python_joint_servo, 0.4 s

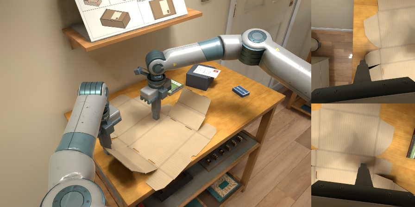R joints 105 15 -109 70 -73 80 -128, 732 -79 15, 5 -1 -100, -1 -100 1, 0. L joints 100 28 -95 75 98 -88 48, 729 179 31, 5 -4 -100, 1 -100 4, 0. Torso joints 527. Base. Camera 224 455 668, 54 -57 -62, -74 -67 -3
right.servo_j([1.840, 0.258, -1.902, 1.215, -1.277, 1.397, -2.240])
right.gripper.move(0.000)
left.servo_j([1.746, 0.489, -1.667, 1.317, 1.706, -1.530, 0.831])
left.gripper.move(0.000)
torso.move(0.527)
base.move(0.000, 0.000, 0.000)

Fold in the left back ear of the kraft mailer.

right.servo_j([1.833, 0.259, -1.903, 1.215, -1.279, 1.389, -2.240])
left.servo_j([1.756, 0.445, -1.600, 1.281, 1.765, -1.530, 0.855])
